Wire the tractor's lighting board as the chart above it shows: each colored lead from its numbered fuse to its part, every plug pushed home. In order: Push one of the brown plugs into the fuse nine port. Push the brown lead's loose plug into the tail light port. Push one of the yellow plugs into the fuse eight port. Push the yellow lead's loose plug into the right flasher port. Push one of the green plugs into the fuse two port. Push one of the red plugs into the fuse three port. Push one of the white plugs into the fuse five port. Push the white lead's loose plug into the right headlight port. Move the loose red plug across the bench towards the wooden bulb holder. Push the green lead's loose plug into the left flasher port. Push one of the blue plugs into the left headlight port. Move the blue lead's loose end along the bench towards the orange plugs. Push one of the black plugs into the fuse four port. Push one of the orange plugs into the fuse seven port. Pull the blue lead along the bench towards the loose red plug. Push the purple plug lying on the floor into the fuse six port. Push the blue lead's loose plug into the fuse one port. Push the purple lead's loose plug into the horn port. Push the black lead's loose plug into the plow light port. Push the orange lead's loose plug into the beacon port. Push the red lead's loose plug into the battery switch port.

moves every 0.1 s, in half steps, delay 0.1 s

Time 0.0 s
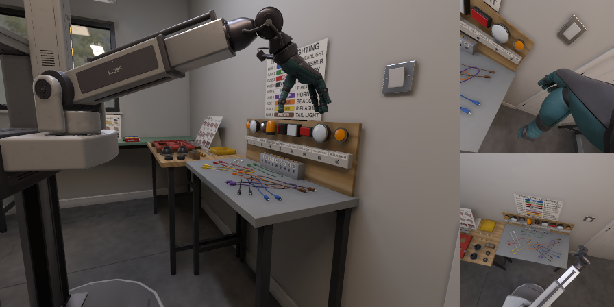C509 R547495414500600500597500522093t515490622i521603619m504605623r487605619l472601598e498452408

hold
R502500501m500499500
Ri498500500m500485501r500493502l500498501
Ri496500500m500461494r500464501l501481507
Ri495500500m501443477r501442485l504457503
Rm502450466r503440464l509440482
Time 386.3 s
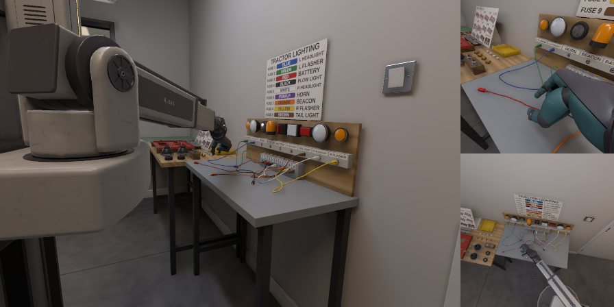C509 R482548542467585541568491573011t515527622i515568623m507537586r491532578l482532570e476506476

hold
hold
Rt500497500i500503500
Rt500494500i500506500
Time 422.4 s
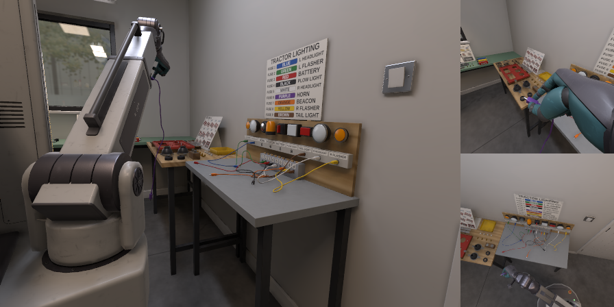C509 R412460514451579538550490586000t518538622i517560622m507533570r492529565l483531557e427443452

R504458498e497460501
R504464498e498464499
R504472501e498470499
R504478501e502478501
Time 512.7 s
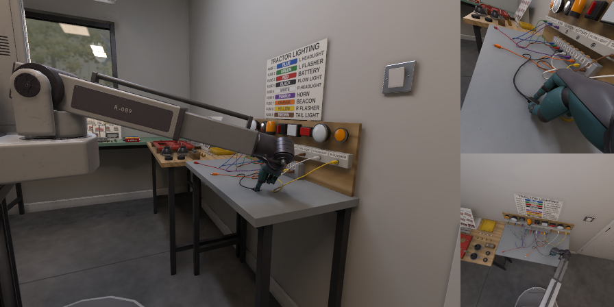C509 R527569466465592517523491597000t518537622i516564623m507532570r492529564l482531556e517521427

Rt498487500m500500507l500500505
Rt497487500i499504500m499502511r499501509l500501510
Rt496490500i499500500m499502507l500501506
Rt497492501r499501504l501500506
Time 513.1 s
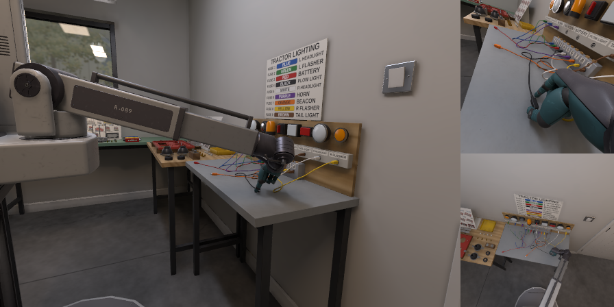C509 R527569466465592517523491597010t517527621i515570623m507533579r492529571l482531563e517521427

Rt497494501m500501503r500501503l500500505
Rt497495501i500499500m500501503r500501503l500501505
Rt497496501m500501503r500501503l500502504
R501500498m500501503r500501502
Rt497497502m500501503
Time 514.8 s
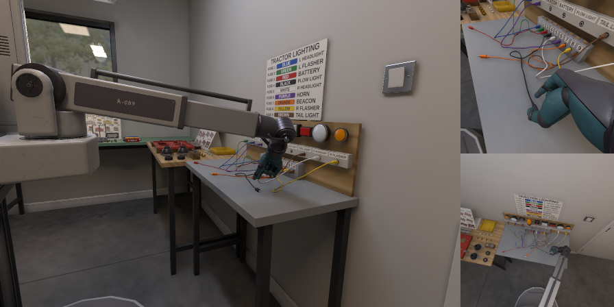C509 R526558467446584505546524585011t515526622i515568623m506536586r492532578l482532570e519508434

R499494504479526517500
R501494503480526515500
R501496503478526514500
R499496504478528514500
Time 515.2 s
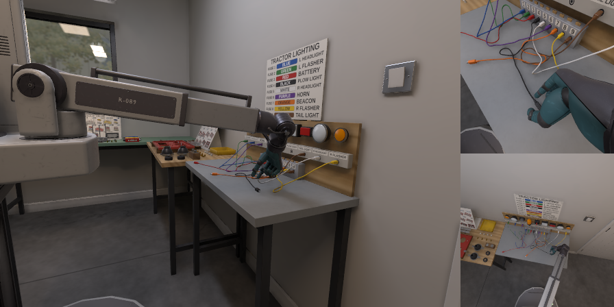C509 R525557468437578504557543570011t515526622i515568623m506536586r492532578l482532570e519505438

R499496504478528514500
R499496502479528512500
R499498502478528511500
R499498502479530510500
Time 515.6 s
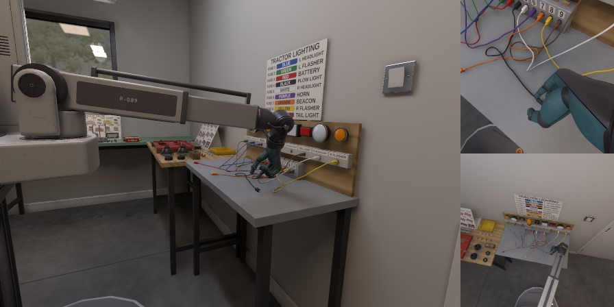C509 R525556468431572506565558549011t515526622i515568623m506536586r492532578l482532570e519502442

R501498503477530508500
R499498502478530507500
R498498503479530505500
R496498502479530505500
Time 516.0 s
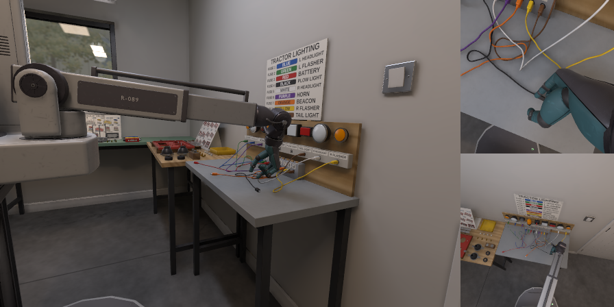C509 R524555469429569510570568523011t515526622i515568623m506536586r492532578l482532570e518500447

R498498503478530504500
R499498502478532504500
R496500502479532502500
R496500502478530500500
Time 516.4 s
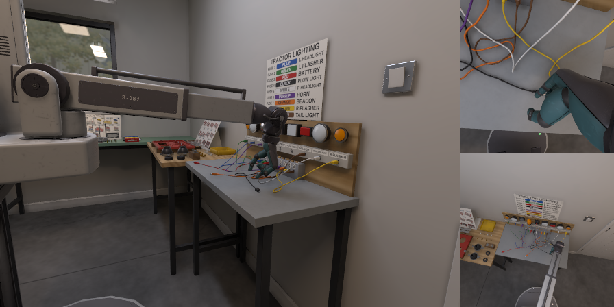C509 R524555469430570516570571495011t515526622i515568623m506536586r492532578l482532570e516498451

R496500502480530498500
R498498503480532498500
R498498503481532496500
R496500502479530495500
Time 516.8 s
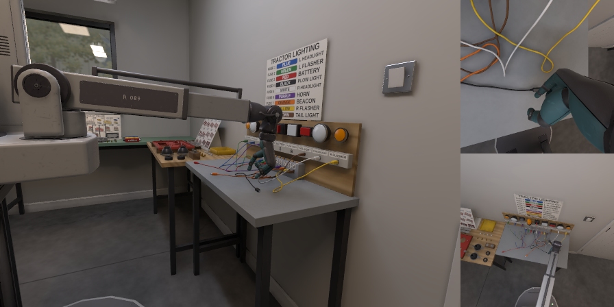C509 R523555470435573521566568468011t515526622i515568623m506536586r492532578l482532570e513497456

R496500502480530494500
R495498504480530494500
R495498504481532492500
R496500502480532491500
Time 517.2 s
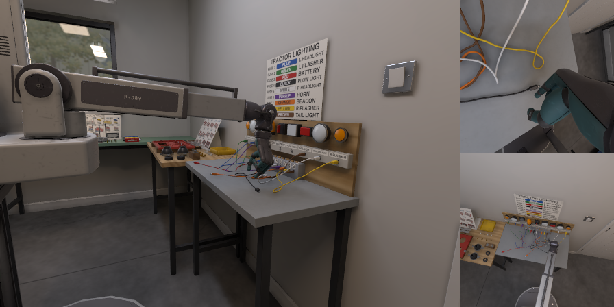C509 R522555471446581524558556441011t515526622i515568623m506536586r492532578l482532570e508496463

R495500504481530489500
R495500504482530487500
R495500504482530487500
R495502504480530486500
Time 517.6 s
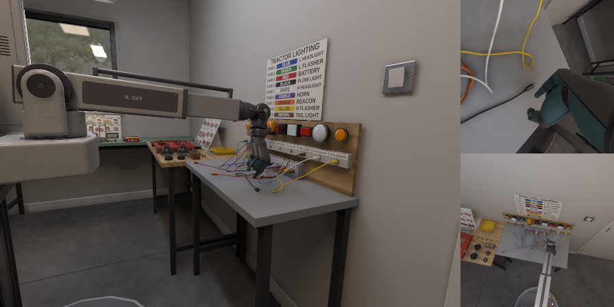C509 R521555471458587523549544424011t515526622i515568623m506536586r492532578l482532570e505496467

R495502504481528485500
R495502504483528483500
R495502504483528483500
R495502504484528481500
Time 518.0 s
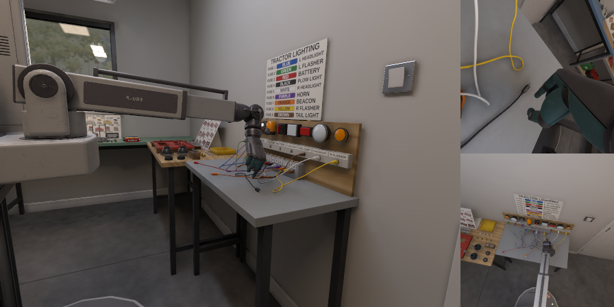C509 R521555472475595518533526409011t515526622i515568623m506536586r492532578l482532570e499498475

R494502505483528479500
R494502505483526479500
R494504505483526479500
R495504504484526477500
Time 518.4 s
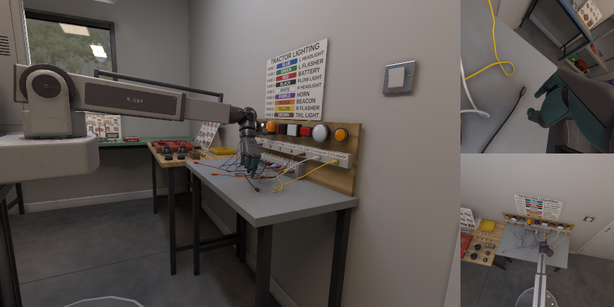C509 R520556473492599511519512403011t515526622i515568623m506536586r492532578l482532570e495500480

R495504504486524475500
R495504504486524475500
R494506505487524474500
R494506505485522473500
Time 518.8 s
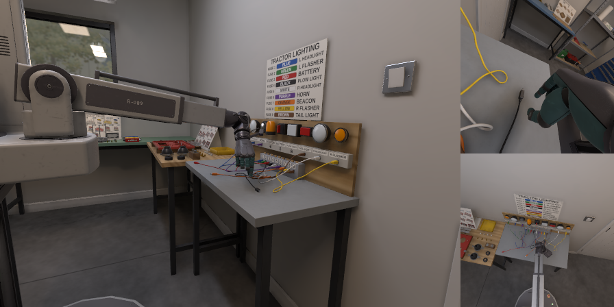C509 R519557473514599499500499400011t515526622i515568623m506536586r492532578l482532570e489505487

R494506505485520473500
R497508505489518473500
R498506503493512483500
hold
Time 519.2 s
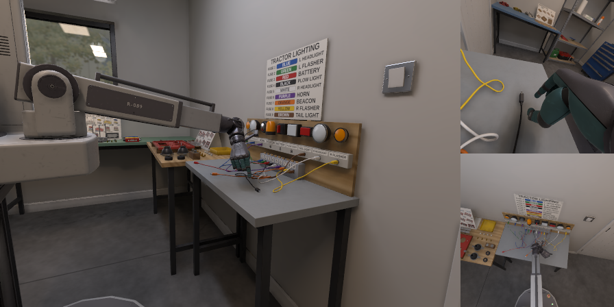C509 R519558474531594488486492401011t515526622i515568623m506536586r492532578l482532570e485510492

hold
R499504502496508488500
R498508503491516474500
R495510504489516470500
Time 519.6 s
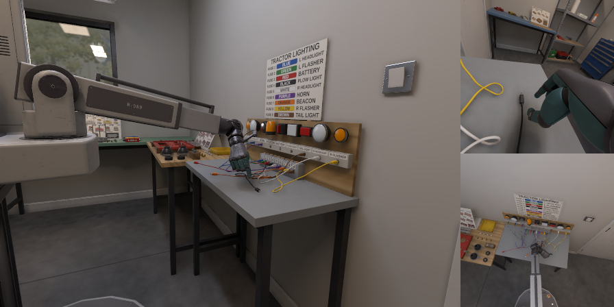C509 R518559474539591483479490403011t515526622i515568623m506536586r492532578l482532570e483513495

R495512504489516470500
R498512503491514474500
R499510502493510478500
R500512500495506487500
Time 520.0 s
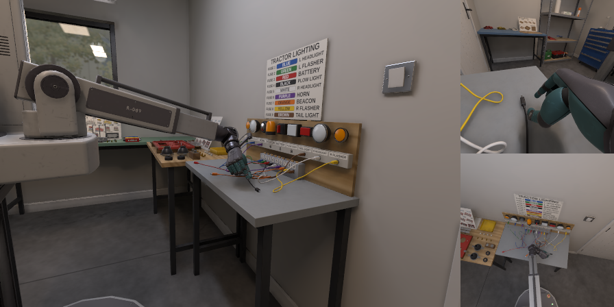C509 R518560474552581473469489406011t515526622i515568623m506536586r492532578l482532570e480518498

R500514500496504492500
hold
R500502500
hold
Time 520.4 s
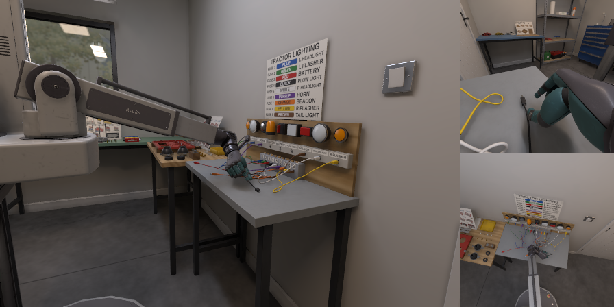C509 R518562474556577470466488407011t515526622i515568623m506536586r492532578l482532570e479522500

hold
R513502492502512504500
R524504483504524508500
R531508480508528510500
R528510481508528510500
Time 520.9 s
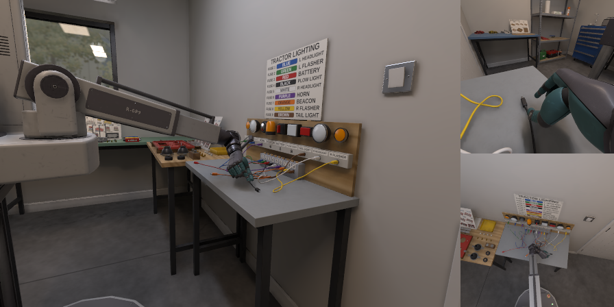C509 R520562472551579467458489410011t515526622i515568623m506536586r492532578l482532570e485522499

R525516481505528511500
R523522484505526511500t500501500i500497500
R515526489504518508500t500504500i501494499
R509526494502510504500i501494499
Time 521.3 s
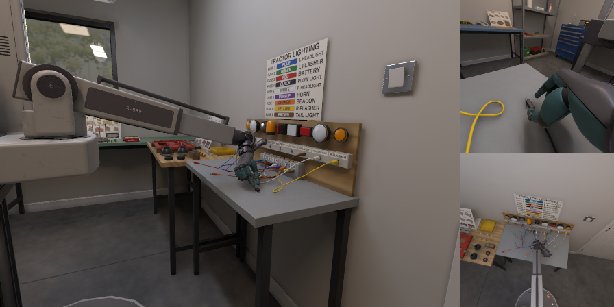C509 R525567468536585461441489420010t515527622i515567623m506536586r492532578l482532570e502524497

R504518498502506501500t500504500
Rt500504500i500501500
R501506498i499503501
Rt499503500
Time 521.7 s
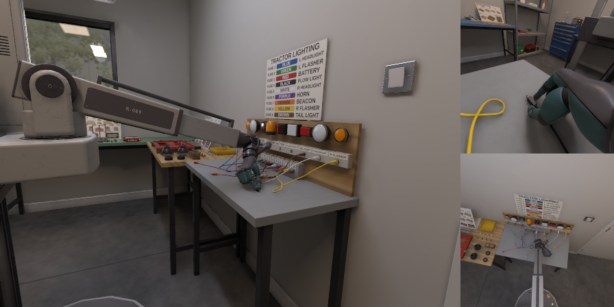C509 R526569468534585460438489423003t516531622i516562622m506536586r492532578l482532570e504525497

Rt498504500i500501500
Ri500497499
Rt498503501i500498500
Rt498503500i500501500
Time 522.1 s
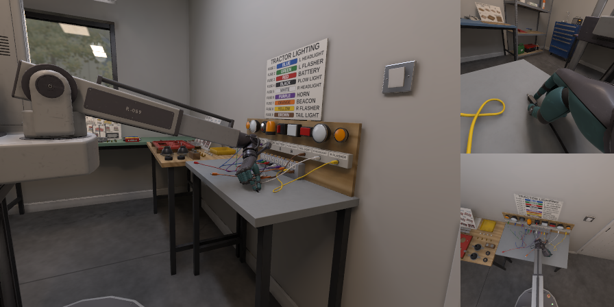C509 R526569468534585461438489423000t517535622i515564622m506536586r492532578l482532570e504525497

Rt498500500i500505501
R501504498t499512495i501491498m500500498r500499498l501500499
Rt501527487i504473491m500498496r500499496l501499496
Rt503534481i506464485m500498496l502499496
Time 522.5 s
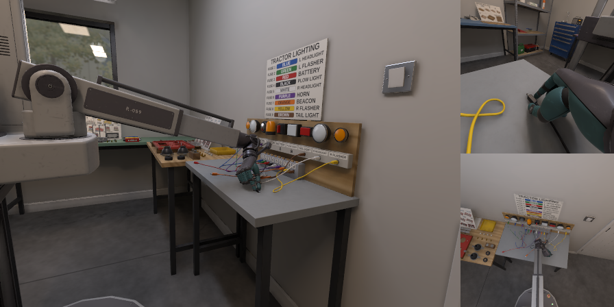C509 R526570468534585461438489423000t517537621i516565623m506536586r492532578l482532570e504526497

Rt503524488i505474491m500498496r500499496l502499496
Rt501514494i503484495m500498496r500499496l502500496
Rt501510496i502488497m500498496r500499496l501499496
Rm500499496r500499496l501499496
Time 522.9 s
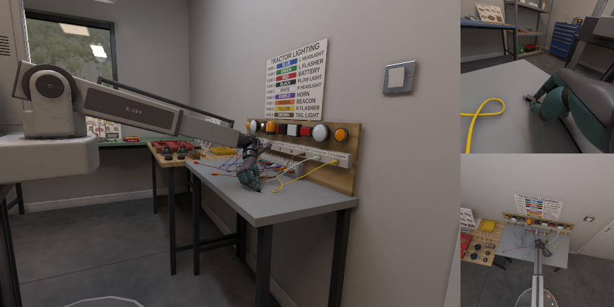C509 R526570468534585460438489422000t517542620i516562622m506534582r492530573l483531564e504526497

R503494499m501499496r500499496l500499496
R503484499m501499496r500499496
R503466502500498500500m500499496r500499496l500500498
R504448508500494500500m500499496r500500496l501501498
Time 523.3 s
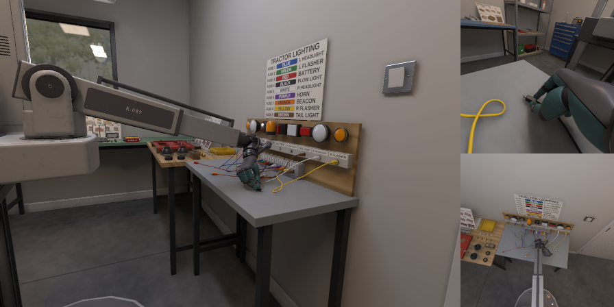C509 R526567468534585461438489422000t517541621i516563622m507533578r492529568l483530559e504523497

R510430517501488498500m500499496r500500496
R517422529501478496500i502487497m500499496l500501499
R521426539501470496500t502511496m500499496r500500497
R523444548502466494500t502514494i502484496m500500496
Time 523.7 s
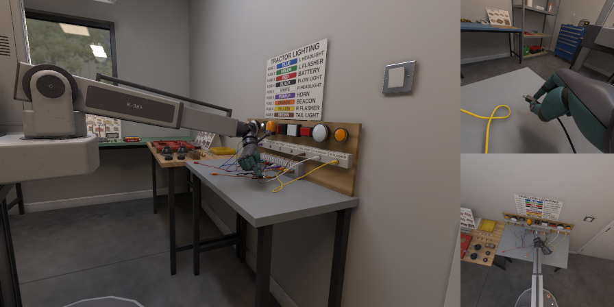C509 R528553473540585466448491415000t516541621i516563622m507532573r492529565l483531556e500509501

R527460553502464494500t503518491i503481494
R527472553503464495500t503520490i503480494
R527482555503464495500t503522489i503478493
R527488555505464493500t504524487i504474490
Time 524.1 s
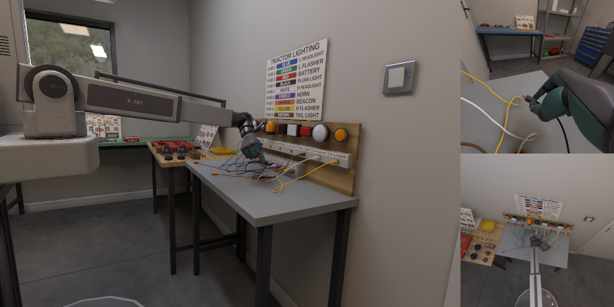C509 R533545483549584477468493406000t517541621i516562622m507532570r492529564l483531556e496504506

R530494555503464492500t504525486i505474490
R530498555502464494500t504524487
R532500556503464495500t504526486i505472489
R534500556505464493500t504527484i506469487
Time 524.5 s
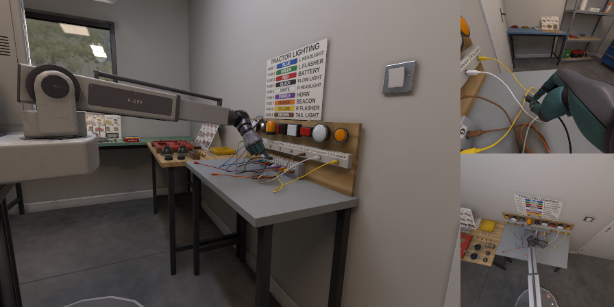C509 R540543497556582494496496400000t517541621i516562622m507532570r492529564l483531556e492502511

R539502556505464493500t504528483
R543502557505464493500
R549500556503464495500
R553498554503464495500i506468487
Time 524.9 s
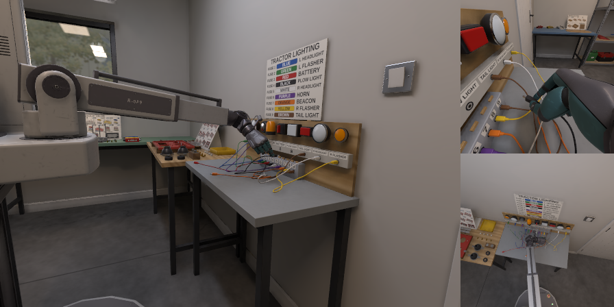C509 R548543510559580512522498402000t517542620i516562622m507532570r492529564l483531556e493503514

R553496547503470495500
R550496537503478495500
R542498527504486498500t504526485i506468487
R531498514503492499500t504524486i506471488
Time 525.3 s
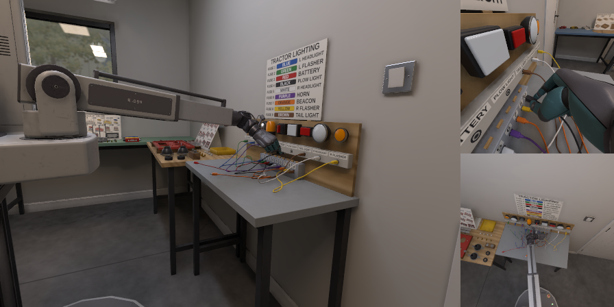C509 R558542520558578523539499408000t517542620i516562622m507532570r492529564l483531556e498503516

R520500506t503521489i504475491
R509500501t502513494i503484495m500500499l501500500
R503500499501500498500t501509497i501487497
Rt502509496i498486496
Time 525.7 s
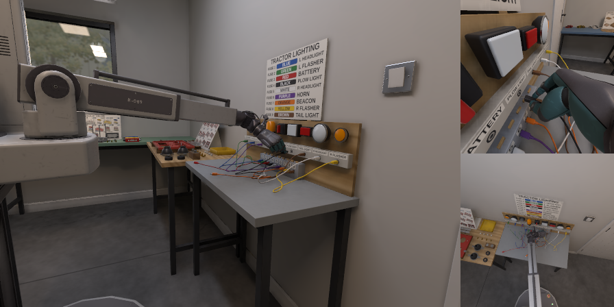C509 R562542522557578526542500409000t517542620i520563623m507532570r492529564l483531556e501503516

Rt503510496i500486496
Rt503514495i501484496
Ri501486496l500500501
hold
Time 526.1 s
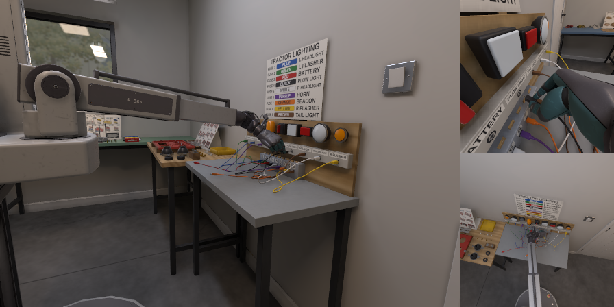C509 R562542522557578526542500409000t518540621i516562622m507532569r492529564l483531556e501503516

hold
Rt501514494i501489497
R505504496t501513495i501491498
R514512490t501512496
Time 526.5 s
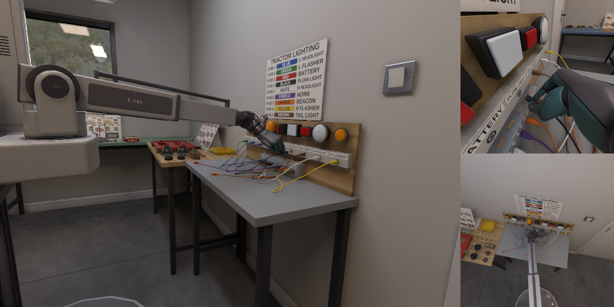C509 R562542522557578526542500409000t518540622i516561622m507532569r492529564l483531556e501503516

R516512487i501492498
R510506492t501511496
hold
hold
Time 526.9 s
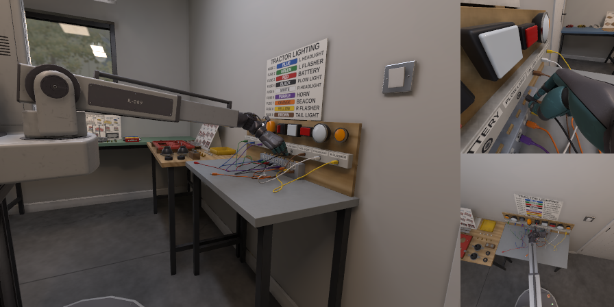C509 R564544521557578526542500409000t518540622i516563622m507532569r492529564l483531556e503505515

hold
R502500504
R503500507
R507500507
R509500504
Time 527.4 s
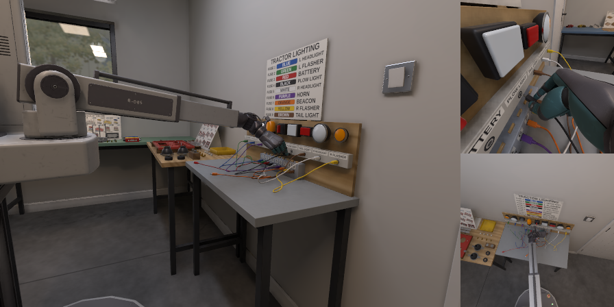C509 R565544522557578526542500409000t518540622i516563622m507532569r492529564l483531556e504505516

R510500502
R510500502t501513495i502487497l501500501
Rt501516493i502484496
Rt502518492i503482495
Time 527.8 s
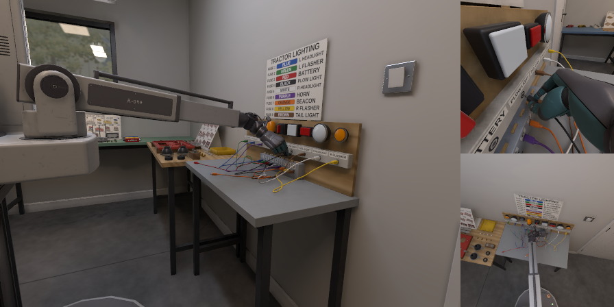C509 R566544522557578526542500409000t518540622i516562622m507532569r492529564l483531556e505505517

Rt502520490i503481494
Rt502522489i503479493
Ri504478493
R500500500t503524487i505474491
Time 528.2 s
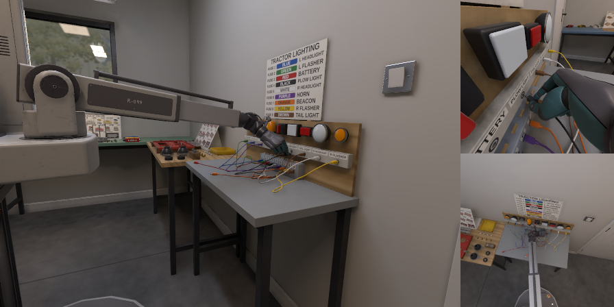C509 R566544522557578526542500409000t518541621i516562622m507532569r492529564l483531556e505505517

R495500497t503527485i505471489
R495500497
Rt502519490i504479493
R500498500t500511496i501488497l501500500
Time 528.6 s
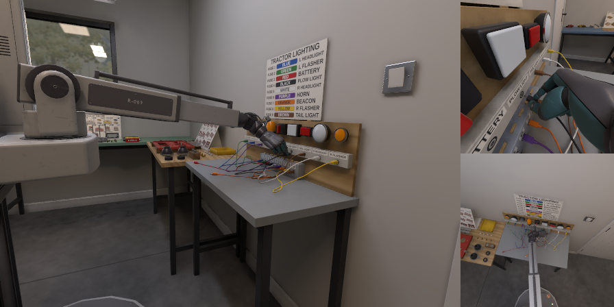C509 R565544522557578526542500409000t518542621i517563622m507532569r492529564l483531556e504505516

R503498502t500510496
R508498503t501512495i501485496
R510500502t501514494i502484496l500500501
R509500501
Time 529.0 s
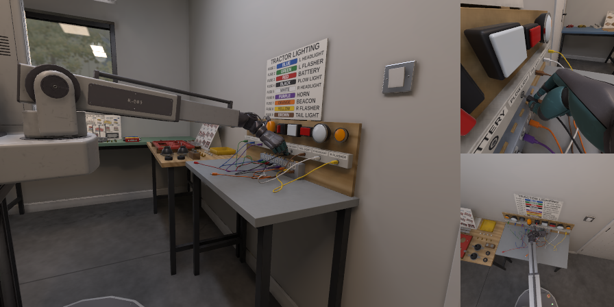C509 R566544522557578526542500409000t518541622i516563622m507532569r492529564l483531556e504505517

R509500501t503517493i503481495
Rt503519491i503481494
Rt504521490i503480494
R508502503t504522489i503479493
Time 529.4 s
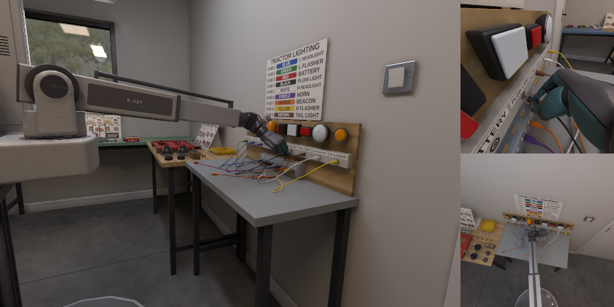C509 R566543522557578526542500409000t516541622i516562622m507532569r492529564l483531556e505504517

Rt505523488i504477492
R506502502i504475492
R503502499t505524487i505474491
R498500499t505526485i503469488
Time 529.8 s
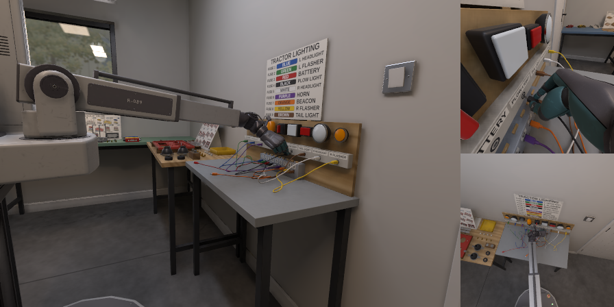C509 R566543522557578526542500409000t516542621i522562623m507532569r492529564l483531556e505505517

R497502498t507525486i499473489
R498502496t508519491i502482494l501500500
R502502497t506510496i500491498r499500498
R506500499r499500499
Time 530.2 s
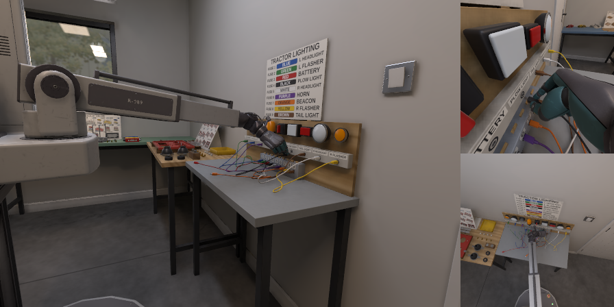C509 R565544522557578526542500409000t517541621i516562622m507532569r492529564l483531556e504505516

R507500500t502513495i502486497
R509500501
R510500502i502488497
R510500502t501517493i502487497
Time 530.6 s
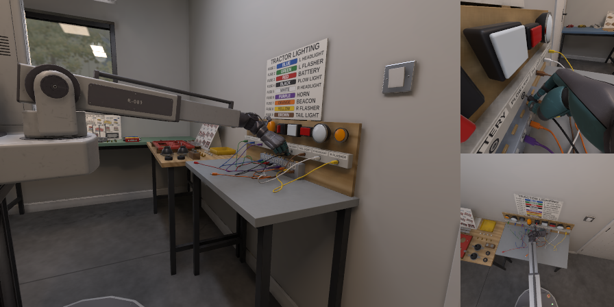C509 R566544522557578526542500409000t520540622i516562622m507532569r492529564l483531556e506505517

Rt500518492i502485496
Rt500519491i502484495
Rt500520491i503482495
Rt500521490i503480494
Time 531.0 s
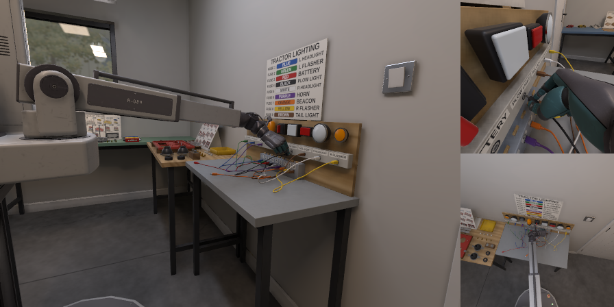C509 R567544522557578526542500409000t520541622i516562622m507532569r492529564l483531556e506505517

Rt501524487i504475491l501500501
Rt501523488i504477492
R503500502t501522488
R502502501500500500500t504524487i501471489
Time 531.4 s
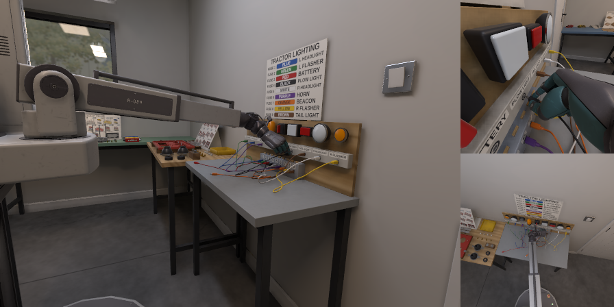C509 R567544522557578526542500409000t517542621i518563623m507532569r492529564l483531556e506505517

R495502497t505525486
R489500495t504518491i504479493
R489498495t502513494i502484496
R493498495
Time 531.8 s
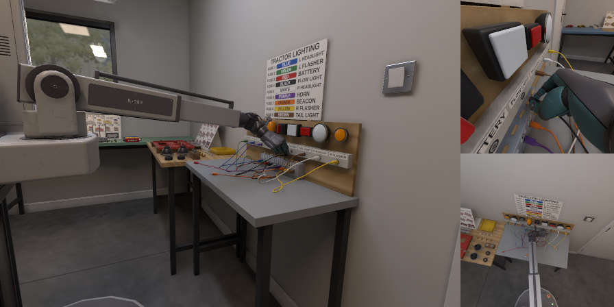C509 R566544522558578526541500409000t518542621i516563622m507532569r492529564l483531556e505505516

R498500496
Ri502485496
Rt502514494i502487497
R500500500t502513495i502488497
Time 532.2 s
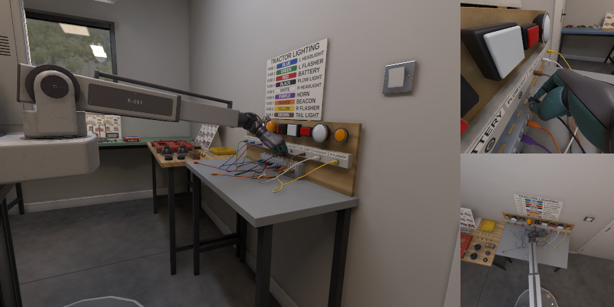C509 R565544521558578526541500409000t518541621i516563622m507532569r492529564l483531556e504505516

hold
Rt501512495
hold
R504498501
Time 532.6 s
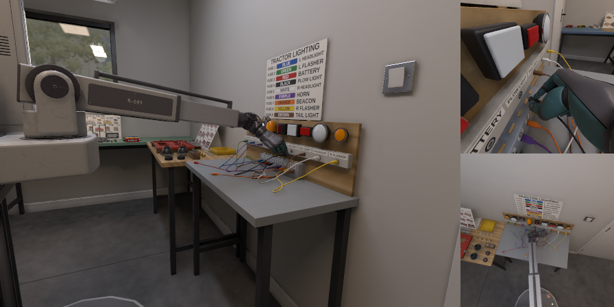C509 R565544521558578526541499409000t518541621i516563622m507532569r492529564l483531556e504505516

R511494505
R514494507
R513498506
R512500504
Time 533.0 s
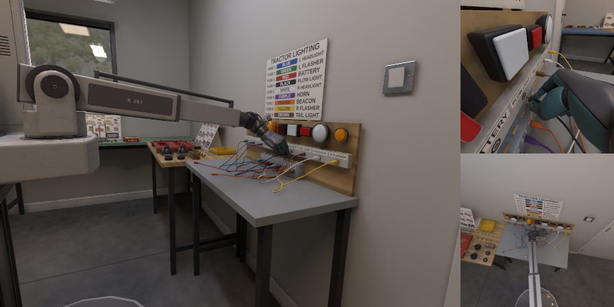C509 R567543523557578526541499409000t518541621i516563622m507532569r492529564l483531556e506504517

R509500501
R508500503t502514494i502484496
Rt502517492i503481495
Rt502520490i503478493
